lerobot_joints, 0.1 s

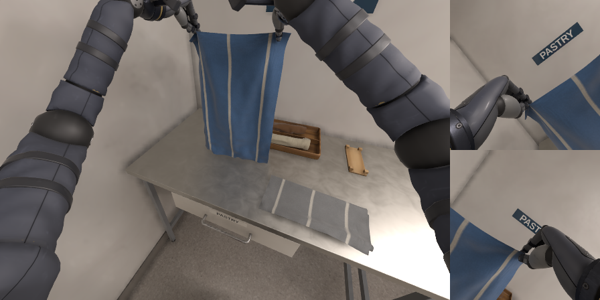R joints 99 8 -58 74 20 -80 52, 717 -15 1389, 68 -2 -74, 74 -2 68, 0, tips 14 39 125, 17 51 126, 6 45 62, -10 43 56, -22 41 51. L joints 91 33 -41 66 59 -55 5, 763 239 1386, 64 -21 -74, -70 23 -67, 0, tips 12 -47 122, 22 -49 125, 3 -49 125, -13 -47 121, -27 -49 109. Torso joints 729. Base. Head 11 40. Camera 134 17 1450, 75 15 -64, 20 -98 0
{"right_j1.pos": 98.7, "right_j2.pos": 8.0, "right_j3.pos": -58.3, "right_j4.pos": 73.8, "right_j5.pos": 19.6, "right_j6.pos": -79.9, "right_j7.pos": 52.4, "right_grip.pos": 0, "right_thumb_x.pos": 14.1, "right_thumb_y.pos": 38.6, "right_thumb_z.pos": 125.3, "right_index_x.pos": 17.0, "right_index_y.pos": 51.0, "right_index_z.pos": 125.5, "right_middle_x.pos": 6.5, "right_middle_y.pos": 45.2, "right_middle_z.pos": 62.4, "right_ring_x.pos": -10.1, "right_ring_y.pos": 42.6, "right_ring_z.pos": 56.0, "right_little_x.pos": -21.8, "right_little_y.pos": 41.4, "right_little_z.pos": 50.9, "left_j1.pos": 90.9, "left_j2.pos": 32.8, "left_j3.pos": -41.0, "left_j4.pos": 66.2, "left_j5.pos": 59.2, "left_j6.pos": -55.4, "left_j7.pos": 4.5, "left_grip.pos": 0, "left_thumb_x.pos": 12.3, "left_thumb_y.pos": -47.5, "left_thumb_z.pos": 122.1, "left_index_x.pos": 21.6, "left_index_y.pos": -49.3, "left_index_z.pos": 125.3, "left_middle_x.pos": 2.9, "left_middle_y.pos": -48.5, "left_middle_z.pos": 124.8, "left_ring_x.pos": -12.7, "left_ring_y.pos": -46.7, "left_ring_z.pos": 121.5, "left_little_x.pos": -27.3, "left_little_y.pos": -48.8, "left_little_z.pos": 109.4, "t1.pos": 728.6, "forward.pos": 0.0, "left.pos": 0.0, "turn_left.pos": 0.0, "pan.pos": 11.4, "tilt.pos": 40.0}

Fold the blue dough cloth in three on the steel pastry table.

{"right_j1.pos": 99.5, "right_j2.pos": 7.8, "right_j3.pos": -60.2, "right_j4.pos": 74.3, "right_j5.pos": 18.8, "right_j6.pos": -81.6, "right_j7.pos": 55.0, "right_grip.pos": 0, "right_thumb_x.pos": 18.5, "right_thumb_y.pos": 73.4, "right_thumb_z.pos": 108.7, "right_index_x.pos": 22.8, "right_index_y.pos": 19.3, "right_index_z.pos": 108.6, "right_middle_x.pos": 6.5, "right_middle_y.pos": 44.4, "right_middle_z.pos": 63.0, "right_ring_x.pos": -10.6, "right_ring_y.pos": 42.1, "right_ring_z.pos": 56.7, "right_little_x.pos": -21.1, "right_little_y.pos": 40.6, "right_little_z.pos": 51.6, "left_j1.pos": 90.9, "left_j2.pos": 32.3, "left_j3.pos": -40.2, "left_j4.pos": 63.8, "left_j5.pos": 61.8, "left_j6.pos": -54.0, "left_j7.pos": 0.7, "left_grip.pos": 0, "left_thumb_x.pos": 18.2, "left_thumb_y.pos": -70.7, "left_thumb_z.pos": 109.9, "left_index_x.pos": 19.1, "left_index_y.pos": -32.9, "left_index_z.pos": 117.5, "left_middle_x.pos": 4.3, "left_middle_y.pos": -41.7, "left_middle_z.pos": 121.0, "left_ring_x.pos": -12.7, "left_ring_y.pos": -47.5, "left_ring_z.pos": 121.5, "left_little_x.pos": -27.2, "left_little_y.pos": -49.1, "left_little_z.pos": 109.2, "t1.pos": 728.9, "forward.pos": -0.1, "left.pos": 0.0, "turn_left.pos": 0.0, "pan.pos": 11.4, "tilt.pos": 40.1}
